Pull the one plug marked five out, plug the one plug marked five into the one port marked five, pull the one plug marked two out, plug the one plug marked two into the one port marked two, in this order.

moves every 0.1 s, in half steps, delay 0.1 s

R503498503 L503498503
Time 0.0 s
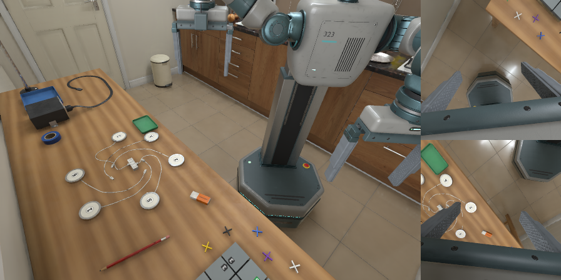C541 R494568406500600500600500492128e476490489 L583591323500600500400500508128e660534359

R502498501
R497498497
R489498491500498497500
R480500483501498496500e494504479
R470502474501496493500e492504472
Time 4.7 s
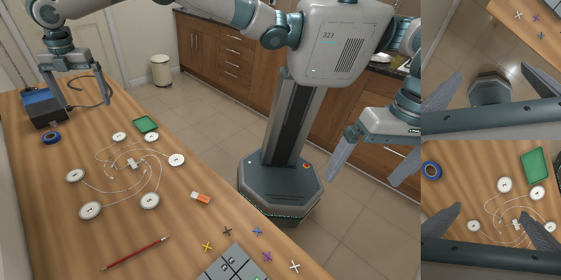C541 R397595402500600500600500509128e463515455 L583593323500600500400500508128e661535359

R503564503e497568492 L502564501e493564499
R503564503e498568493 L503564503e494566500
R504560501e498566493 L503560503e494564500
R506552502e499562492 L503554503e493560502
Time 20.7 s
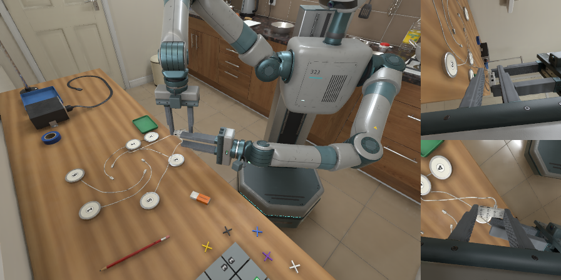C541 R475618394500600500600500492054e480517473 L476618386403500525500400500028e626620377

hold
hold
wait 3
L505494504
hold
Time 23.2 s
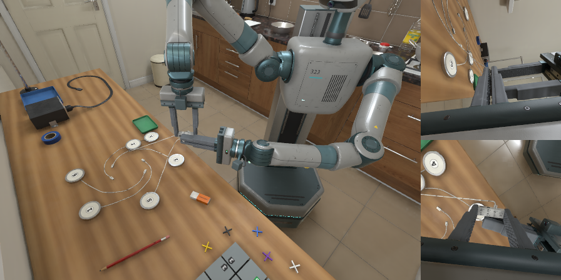C541 R479618392500600500600500492054e481516470 L476617387403500525500400500004e626619376

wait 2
R502498504
R502498507
R502498513
R504498520
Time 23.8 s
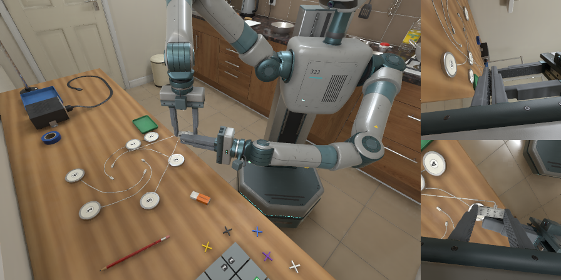C541 R479618392500600500600500492054e481516470 L476617387403500525500400500004e626619376

R507498529
R506498539
R507498548503492500500
R507496548500480500500
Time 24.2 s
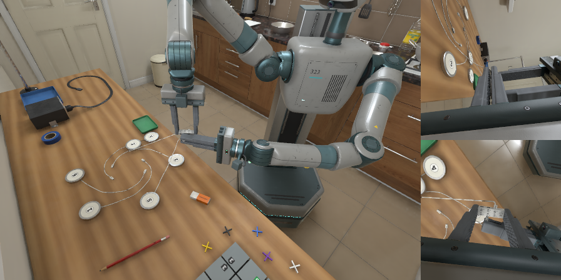C541 R479618395500600500600500492054e481516474 L476617387403500525500400500004e626619376

R503496545500450500500
R503496539500420500500e471544549
R501498530502392501500e461560540
R499498520502374501500e454570529
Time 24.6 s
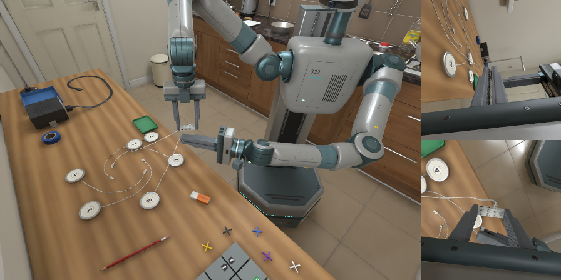C541 R480618402500600499599500513054e479520482 L476617387403500525500400500004e626619376

R499498510500366500500e451576521
R496498505500362500500e450578515
R497498503500360500500
R497498503500358500500
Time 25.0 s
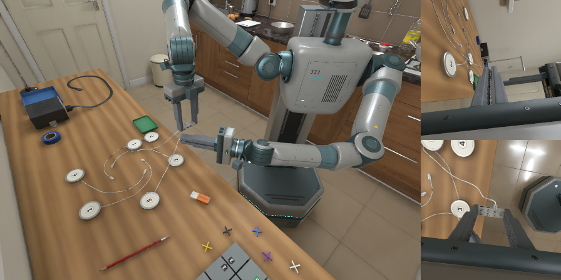C541 R479618404500600500568500573054e472530487 L476617387403500525500400500004e626619376

R497498503500358500500e461576503
R496498502500358500500
R497498503500358500500
R496498502500358500500e471568497
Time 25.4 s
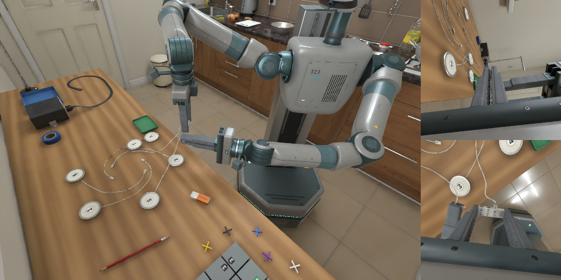C541 R479618405501600500498500600054e466542488 L476617387403500525500400500004e626619376

R497498500500358500500
R496498499500360500500
R498498493500362500500
R496498486500370500500
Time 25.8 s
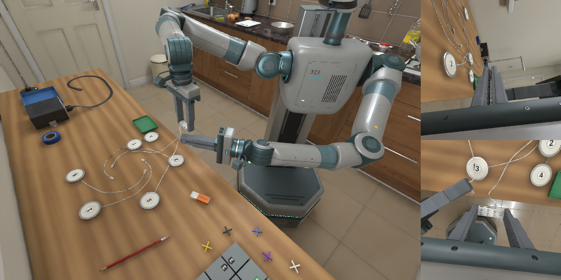C541 R478618404501600500430500571054e462552488 L476617387403500525500400500004e626619376

R497498473500394500500e479554463
R496498465500422500500e482546453
R497498461500454500500
R498498462
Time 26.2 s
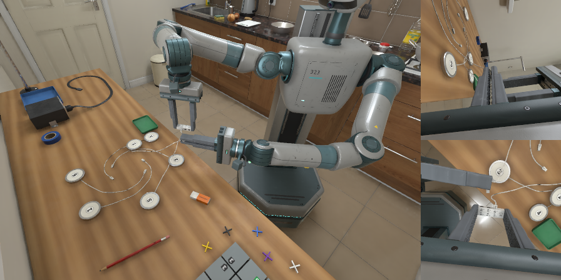C541 R477618401500600501402500518054e458561483 L476617387403500525500400500004e626619376

R499498470
R500496479
R502496489497498500500
hold
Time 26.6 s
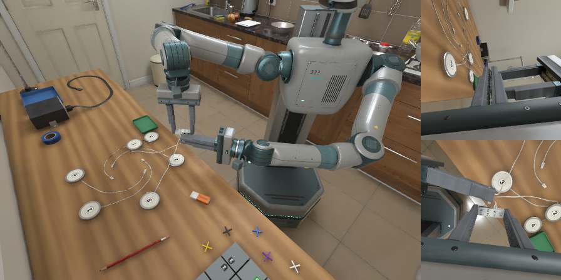C541 R476618396500600501400500508054e458561477 L476617387403500525500400500004e626619376

hold
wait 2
R502498501
R501498498
R501496496
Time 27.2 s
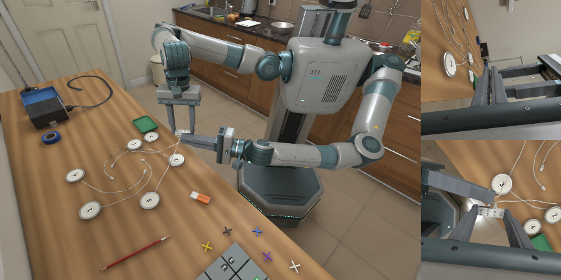C541 R476618395500600500400500507054e458561477 L476617387403500525500400500004e626619376

R501496493
R499496492
R501498490
R500498487
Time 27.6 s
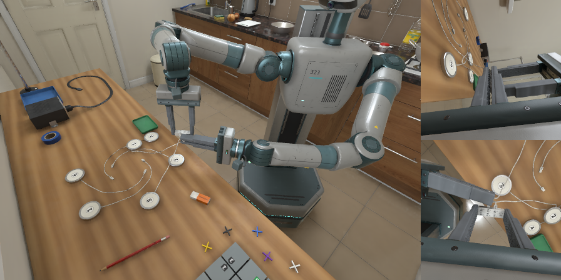C541 R476618394500600500400500507054e458559476 L476617387403500525500400500004e626619376

R500498487
R502496486
R500496484
R499496486
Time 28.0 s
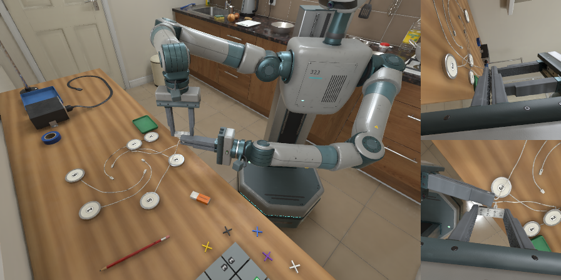C541 R476618392501600501400501507054e459557474 L476617386403500524500400500004e626619376

R500496487
hold
R500496494
hold
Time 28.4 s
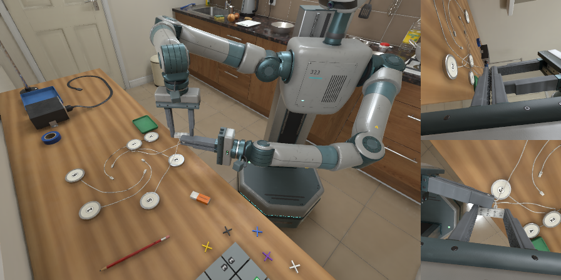C541 R476618391501600501400501507054e460555473 L476617385403500524500400500004e626619376

hold
R500496500
R500496503
R501496508
R502496513
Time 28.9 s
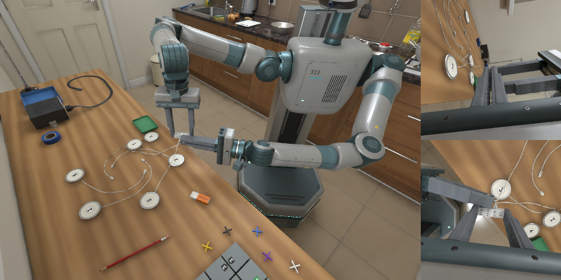C541 R476618391501600501400501507054e459556473 L476617385403500524500400500004e626619376

R502498513
R504498511
hold
hold
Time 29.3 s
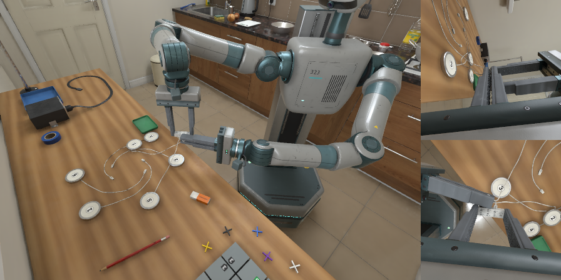C541 R476618392500600500400500507054e459559475 L476617387403500525500400500004e626619376

hold
R502498504
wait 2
L503498500500500500524
hold
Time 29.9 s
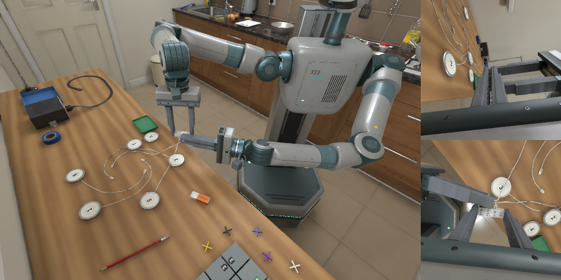C541 R476618393500600500400500507054e458559475 L476617387403500526500400500004e626619376

hold
hold
R500496503
R493496505
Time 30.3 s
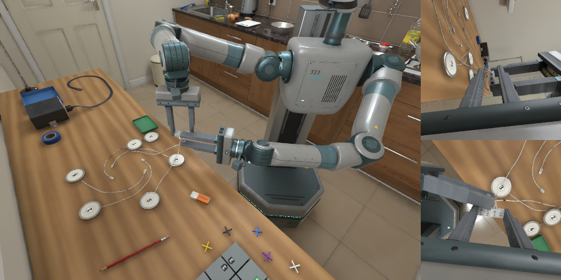C541 R476618393500600500400500507054e458559475 L476617387403500526500400500028e626619376

R485496508
R468498512
R453498515
R446498517502504501500
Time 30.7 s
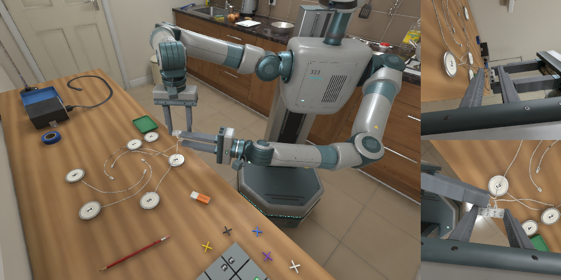C541 R473618394501600500400501507054e458561476 L476617387403500526500400500028e626619376

R449498514502512501500
R461498509500538503500e497512503
R475496502500566503500
R487496494500598503500
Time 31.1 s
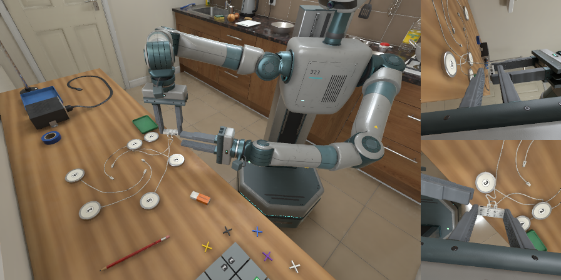C541 R465618395500600500402500518054e457565478 L476617387403500526500400500028e626619376

R493496489499620502500
R496498486499634502500
R497498485499642502500e513450488
R496496483500644500500e516442487
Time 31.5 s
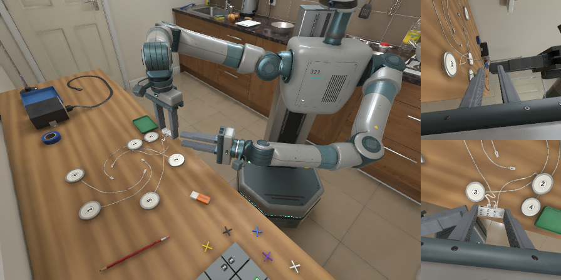C541 R464618393500600500431500572054e458561478 L476617387403500526500400500028e626619376

R499496483500646500500
R499496483499646502500
R497498485499646502500
R496498483499646502500e520446480
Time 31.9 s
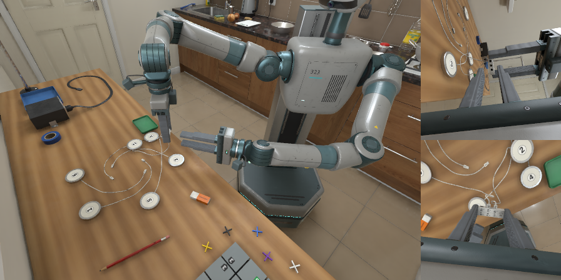C541 R463618390500600501502499600054e461552476 L476617387403500526500400500028e626619376

R497498485499644502500e522444477
R497496485499644502500e525442474
R497496485499646502500e526444472
R497496485499646502500e528444471
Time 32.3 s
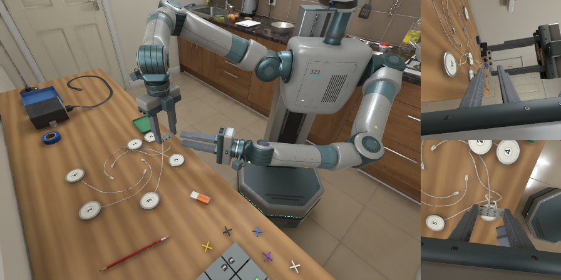C541 R462618388500600501571500570054e464543473 L476617387403500526500400500028e626619376

R497498485500644500500e530444468
R502496483498640499500e533444465
R507496482498632499500
R520496483499606502500
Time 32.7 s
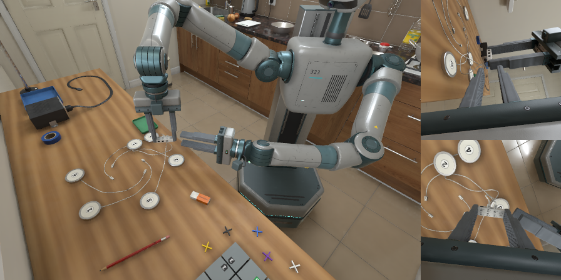C541 R462618385500600501600500500054e469533468 L476617387403500526500400500028e626619376

R533498483499576502500
R536498489500544500500
R531496492
R520496496
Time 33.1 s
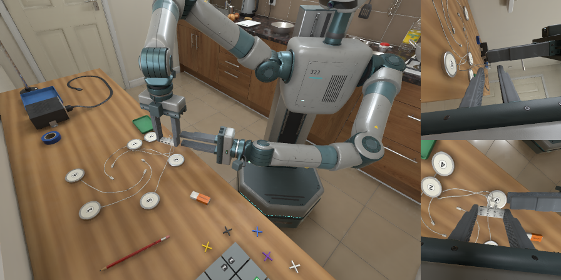C541 R466618382500600500592500460054e474526464 L476617387403500526500400500028e626619376

R511498499
hold
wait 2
R506496502
R511496502
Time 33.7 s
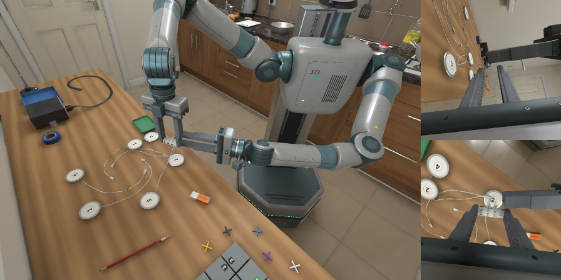C541 R467618382500600500591500459054e474526463 L476617387403500526500400500028e626619376

R517498502
R523498501
R526498501
R527498502
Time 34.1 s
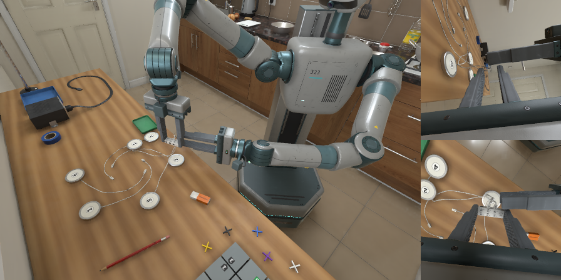C541 R469618382500600500591500459054e475525463 L476617387403500526500400500028e626619376

R523496501
R518496500
hold
hold
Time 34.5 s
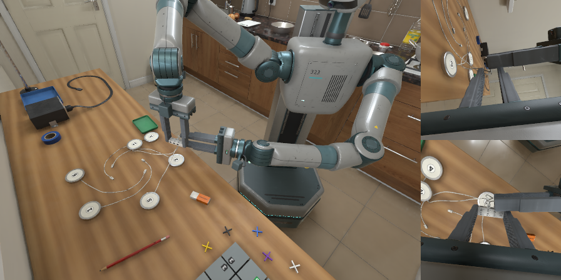C541 R473618382500600500591500459054e476524463 L476617387403500526500400500028e626619376

hold
R503498503 L502496501499500502472
hold
hold
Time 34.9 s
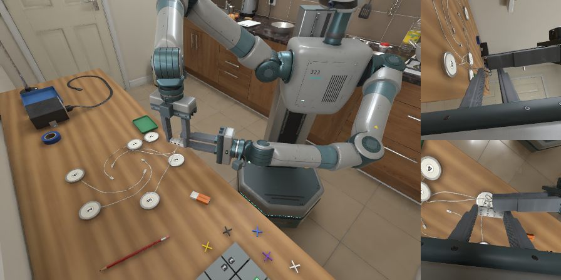C541 R473618382500600500591500459054e476524463 L476617387403500526500400500014e626619376

L502496501500498500500
hold
hold
L503498503500500500500
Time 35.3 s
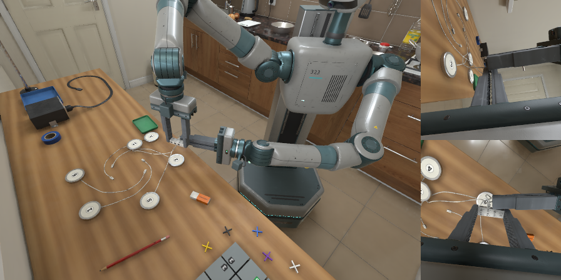C541 R473618382500600500591500459054e476524463 L476617387403500525500400500004e626619376

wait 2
R500498500
R500498497
R497498492
R493496486
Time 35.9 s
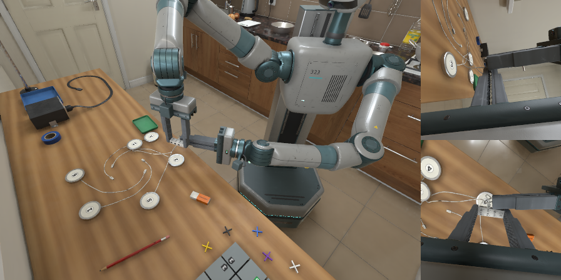C541 R473618381501600500591500459054e476524463 L476617387403500525500400500004e626619376

R490496478
R485496469
R483496462499492502500
R483496459499480502500e498512459
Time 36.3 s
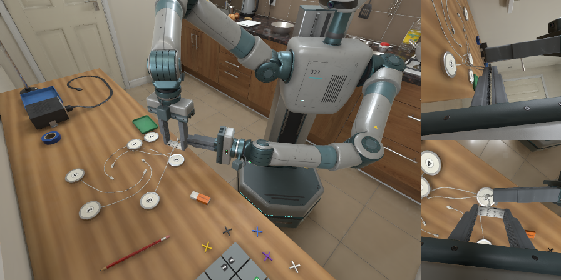C541 R471618378500600501591500459054e476525460 L476617387403500525500400500004e626619376

R483498462499450502500e490524462
R486498467497420500500e482534472
R491498477497392500500
R495498488498374499500
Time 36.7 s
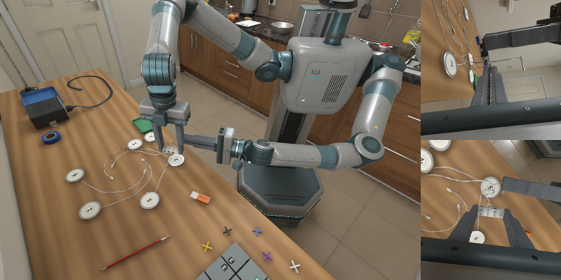C541 R469618372500600500599500486054e475527454 L476617387403500525500400500004e626619376

R500498494500366500500
R501496498500362500500
R502496501499360502500
R503498503499358502500e477540502
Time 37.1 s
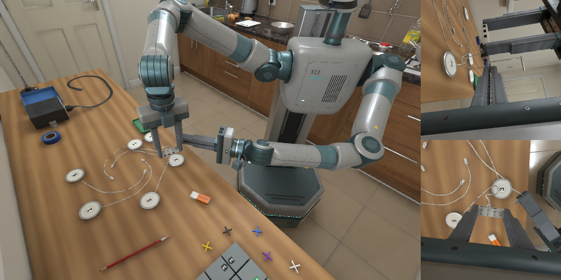C541 R468618370500600500584500554054e470535454 L476617387403500525500400500004e626619376

R503498503500358500500
R503496503500358500500
R502496501500360500500
R502498501500360500500
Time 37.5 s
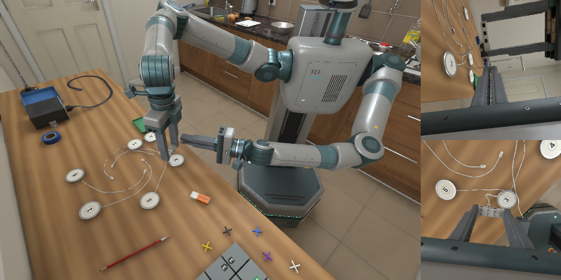C541 R468618370500600500524500597054e467541455 L476617387403500525500400500004e626619376

R503498503500360500500
R503498505500358500500
R508498512500362500500
R510498519498370499500
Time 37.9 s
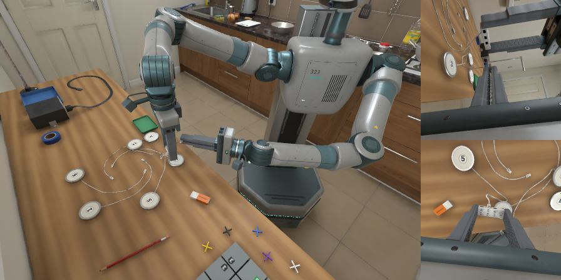C541 R468618370500600500451500587054e464546455 L476617387403500525500400500004e626619376

R515496529498394499500
R518496537500422500500
R521496539500454500500
R520496538
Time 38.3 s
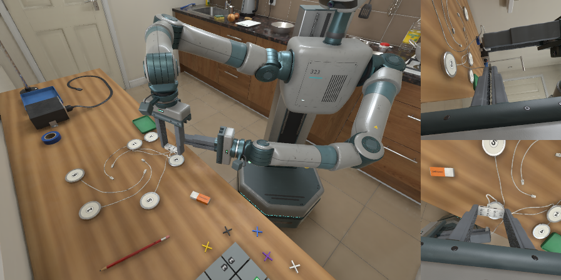C541 R470618375500600500412500548054e462552459 L476617387403500525500400500004e626619376

R516498530
R512498523
hold
hold
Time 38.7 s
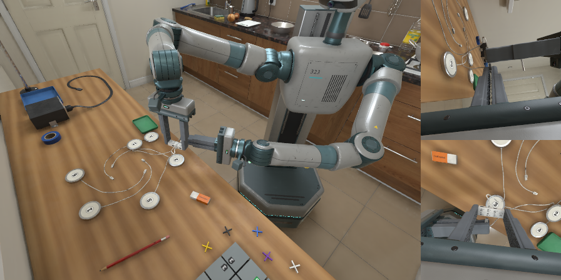C541 R472618379500600500409500542054e460555463 L476617387403500525500400500004e626619376

R505498504500498500500
hold
hold
R502496501
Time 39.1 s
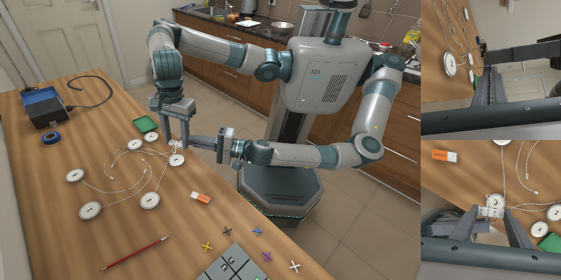C541 R473618379500600500409500541054e460556464 L476617387403500525500400500004e626619376

hold
R502496504
hold
R503496508
R505496510
R508498512
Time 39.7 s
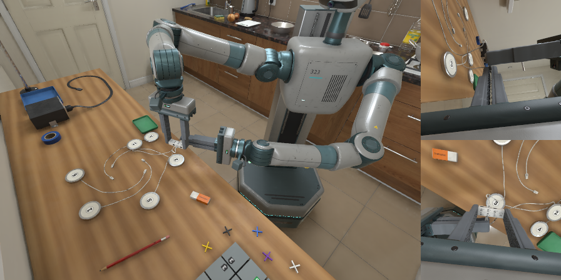C541 R473618380500600500409500541054e460556464 L476617387403500525500400500004e626619376

R508498515
R508498515
R508496515
R510498516
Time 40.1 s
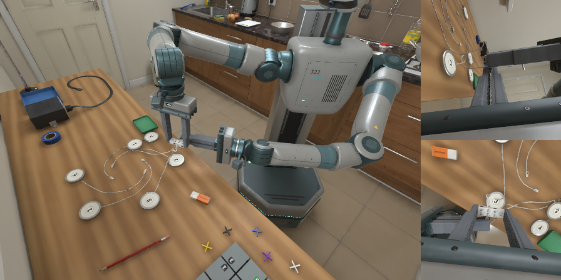C541 R473618381500600499409500541054e459558465 L476617388403500526500400500004e626619376

R511498518
R510498516
R510498516
L499498492
